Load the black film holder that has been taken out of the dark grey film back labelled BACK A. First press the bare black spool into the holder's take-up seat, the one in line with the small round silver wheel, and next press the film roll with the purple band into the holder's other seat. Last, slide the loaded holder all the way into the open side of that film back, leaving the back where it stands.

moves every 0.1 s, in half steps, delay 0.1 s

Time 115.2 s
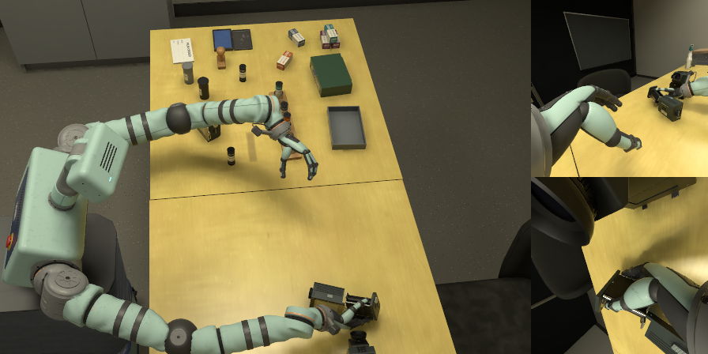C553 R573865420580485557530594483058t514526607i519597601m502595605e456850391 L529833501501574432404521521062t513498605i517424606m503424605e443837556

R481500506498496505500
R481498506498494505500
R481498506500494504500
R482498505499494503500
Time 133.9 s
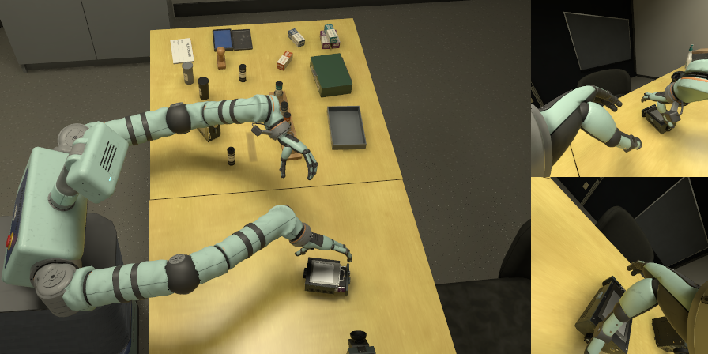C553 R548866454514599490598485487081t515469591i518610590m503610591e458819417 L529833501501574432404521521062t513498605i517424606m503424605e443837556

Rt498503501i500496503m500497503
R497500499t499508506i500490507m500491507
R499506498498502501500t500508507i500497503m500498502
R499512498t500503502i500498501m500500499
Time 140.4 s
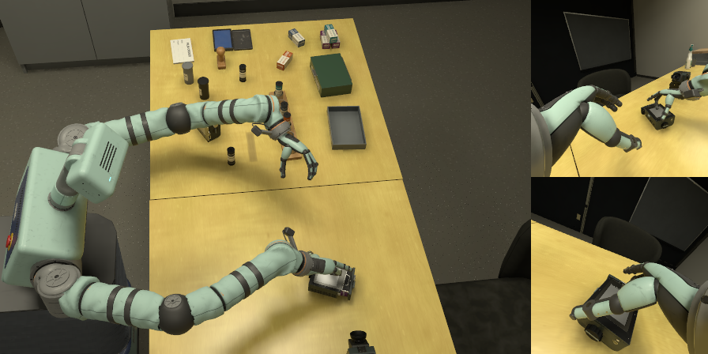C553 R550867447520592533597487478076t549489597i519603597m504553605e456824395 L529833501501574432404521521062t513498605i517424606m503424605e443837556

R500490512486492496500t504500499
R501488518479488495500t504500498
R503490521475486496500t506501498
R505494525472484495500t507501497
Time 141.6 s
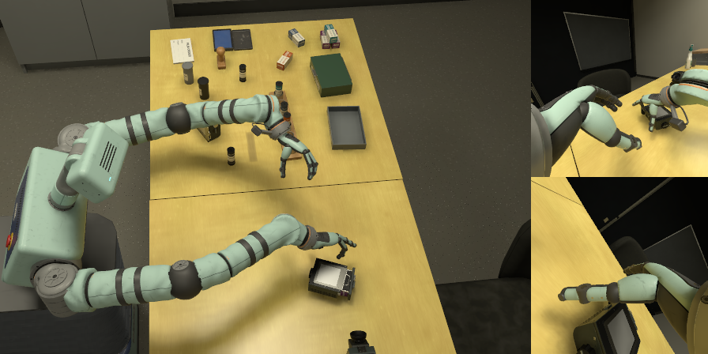C553 R555869458528595485594476523073t571492586i519603597m504552605e459824416 L529833501501574432404521521062t513498605i517424606m503424605e443837556

R494528501474486494500t507502494
R493528499479488495500t507502494
R494524497485492497500t507502494
R494522497492496498500t506502495
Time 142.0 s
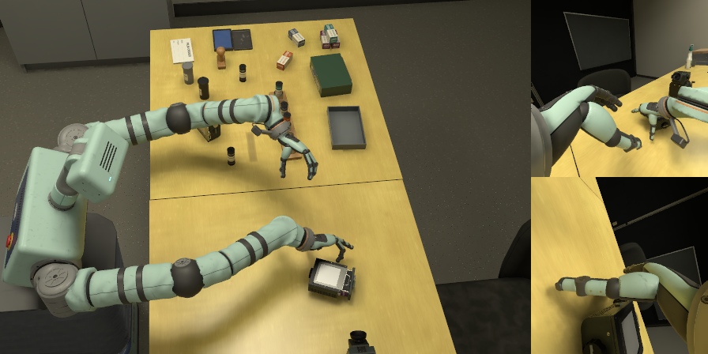C553 R555876458534589470590478537070t580495578i519603597m504552605e459827419 L529833501501574432404521521062t513498605i517424606m503424605e443837556

R493520495497498499500t506503494
R494518494t506503494
R495514496t505503494
R495518496t505504494
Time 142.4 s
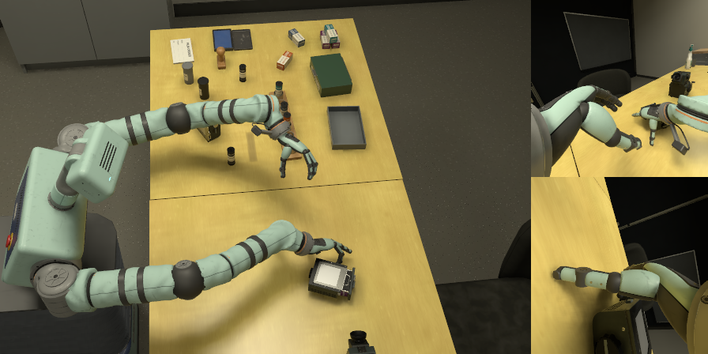C553 R554880457534589470590479538067t588498570i519603597m504552605e460829418 L529832501501574432405521521062t513498605i517424606m503424605e443837556

R496518497t505504494
R497516499t503504497
R497512499t501505499
R497506499t500507501
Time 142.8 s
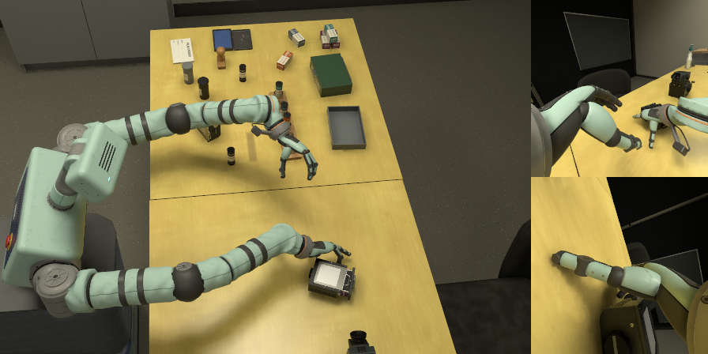C553 R554882457533590471590479538064t594501559i519603597m504552605e460830418 L529833501501574432404521521062t513498605i517424606m503424605e443837556

Rt500508501
Rt501504500
Rt501504499
Rt502502497
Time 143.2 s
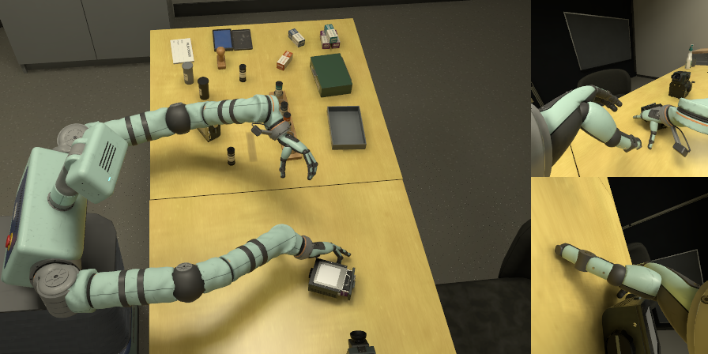C553 R554883457533590471590479538060t597505555i519603597m504552605e460830418 L529833501501574432404521521062t513498605i517424606m503424605e443837556

Rt501499496
Rt501497496
Rt502495492
Rt502498493m499501500
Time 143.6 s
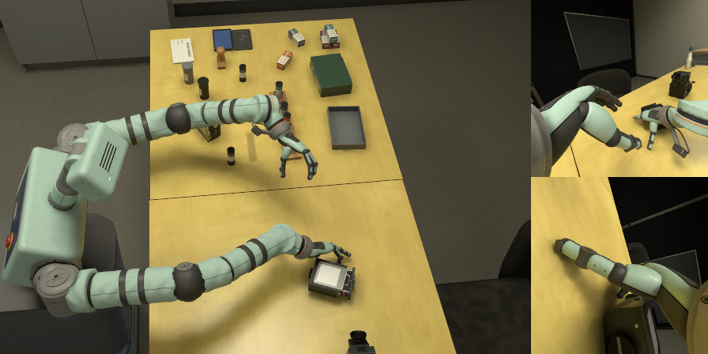C553 R554883457534589470590479538061t598504551i519603597m504552605e460830418 L529833501501574432404521521062t513498605i517424606m503424605e443837556

Rt502500492m499502501
Rt502503492m499503501
Rm500502501
Rm501502501
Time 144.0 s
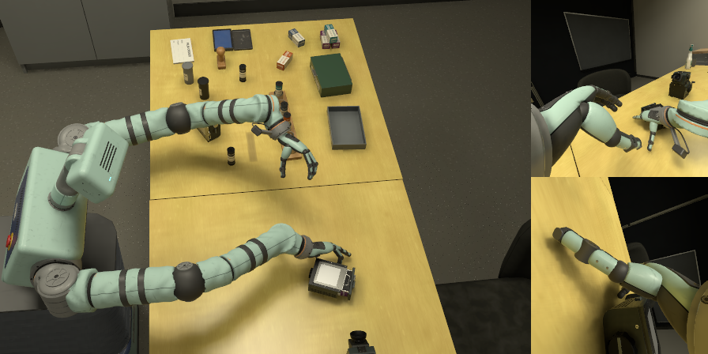C553 R554883457534589470590479538061t601504541i519603597m503553606e460830418 L529833501501574432404521521062t513498605i517424606m503424605e443837556

Rt501501498m502500500
Rt501501498m502498499
Rt501501498m502497499
Rt501503494m500496498
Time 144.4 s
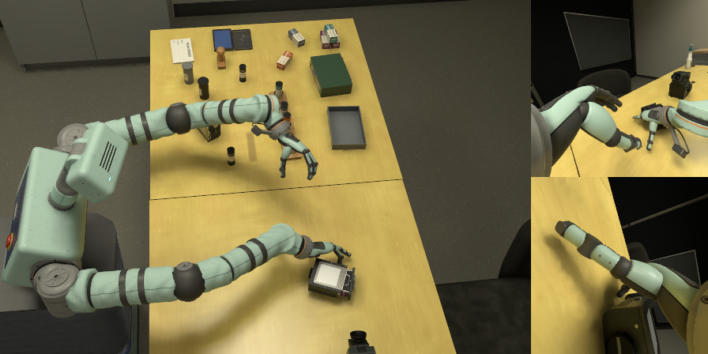C553 R554883457534589470590478538059t602506537i519603597m505553605e460830418 L529833501501574432404521521062t513498605i517424606m503424605e443837556

Rt501504493m499495499
Rt501503494m498496499
Rm498499500
R495496496m498502501
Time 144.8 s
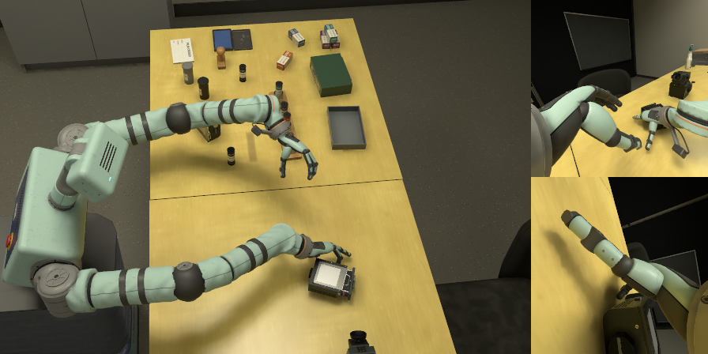C553 R554883457534589470590479538054t604510530i519603597m503549604e460830418 L529833501501574432404521521062t513498605i517424606m503424605e443837556

R493496492m498506502
R492496490t500502502m500505502
R493496492t500504503m501502500
R494496494t500505504m502499500
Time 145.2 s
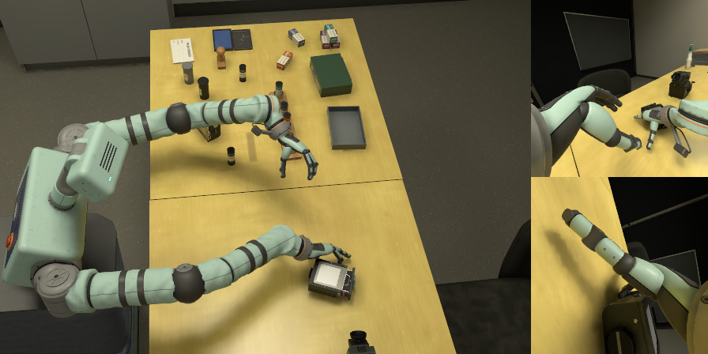C553 R554883455534589470590478538055t604511531i519603597m502554606e460829416 L529833501501574432404521521062t513498605i517424606m503424605e443837556

R494494494
R495492496m501498499
R495490496m500497499
R494490497m500496498
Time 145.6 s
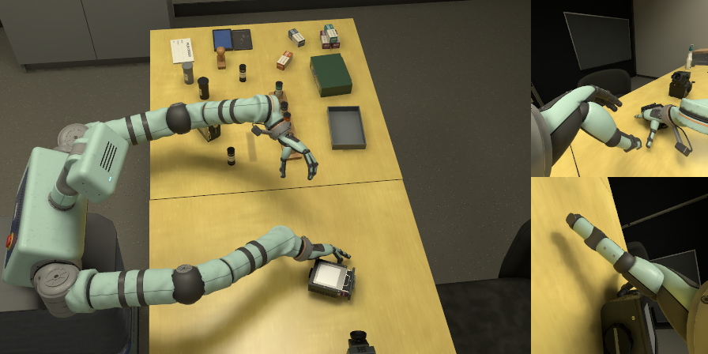C553 R554882455534589470590479538051t604515534i519603597m504553606e460829415 L529833501501574432404521521062t513498605i517424606m503424605e443837556

R493488495m500496498
R494486494m500497498
R494486494m499498498
R494486494m499500500
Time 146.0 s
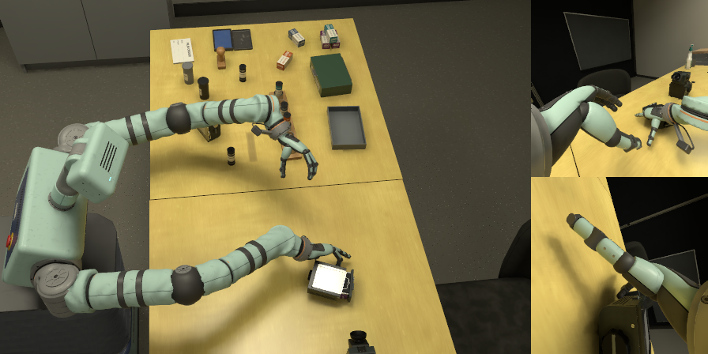C553 R554881454534589470590479538049t604515534i519603597m504550604e459827414 L529833501501574432404521521062t513498605i517424606m503424605e443837556

R493484492m499502501
R492482490m500504502
R493482488m500504502
R493484488m501502502
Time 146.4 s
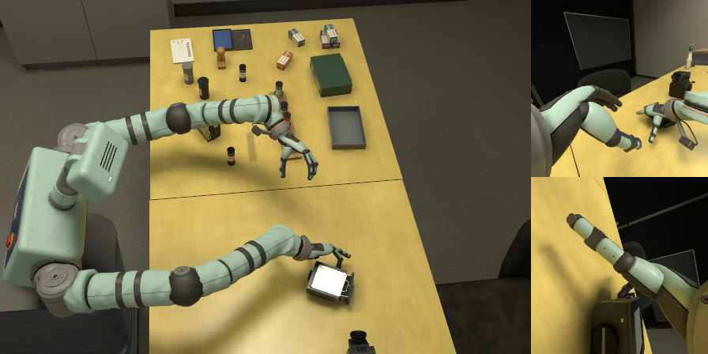C553 R553878452534589470590478538051t604515534i519603597m503555606e459825412 L529833501501574432404521521062t513498605i517424606m503424605e443837556

R493482488m501498500
R492482489m501494498
R492482489
R493482488m501495498
